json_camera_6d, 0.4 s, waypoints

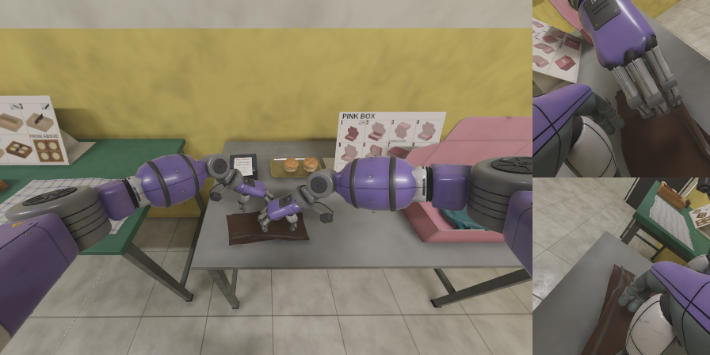R 40 161 579, 0 72 70, -100 -1 2, 70, tips 15 5 124, 21 89 126, 4 89 125, -12 90 122. L -37 106 631, 1 71 70, -99 11 -9, 70, tips 15 -5 124, 21 -89 126, 4 -89 126, -13 -90 122. Base. Head 0 45. Camera 581, 0 -71 -71
{"right": {"position": [0.040, 0.161, 0.579], "rotation": [-0.020, 0.698, -0.716, -1.000, -0.013, 0.015], "gripper": 0.070, "thumb": [0.015, 0.005, 0.124], "index": [0.021, 0.089, 0.126], "middle": [0.004, 0.089, 0.125], "ring": [-0.012, 0.090, 0.122]}, "left": {"position": [-0.037, 0.106, 0.631], "rotation": [0.140, 0.695, -0.706, -0.990, 0.107, -0.091], "gripper": 0.070, "thumb": [0.015, -0.005, 0.124], "index": [0.021, -0.089, 0.126], "middle": [0.004, -0.089, 0.126], "ring": [-0.013, -0.090, 0.122]}, "base": [0.000, 0.000, 0.000], "head": [-0.002, 0.784]}

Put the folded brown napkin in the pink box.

{"right": {"position": [0.006, 0.173, 0.588], "rotation": [0.055, 0.698, -0.714, -0.998, 0.038, -0.039], "gripper": 0.070, "thumb": [0.015, 0.004, 0.124], "index": [0.021, 0.089, 0.126], "middle": [0.004, 0.090, 0.125], "ring": [-0.012, 0.090, 0.122]}, "left": {"position": [-0.002, 0.115, 0.644], "rotation": [0.065, 0.705, -0.706, -0.998, 0.054, -0.038], "gripper": 0.070, "thumb": [0.015, -0.005, 0.124], "index": [0.021, -0.089, 0.126], "middle": [0.004, -0.089, 0.126], "ring": [-0.013, -0.089, 0.122]}, "base": [0.000, 0.000, 0.000], "head": [-0.003, 0.785]}
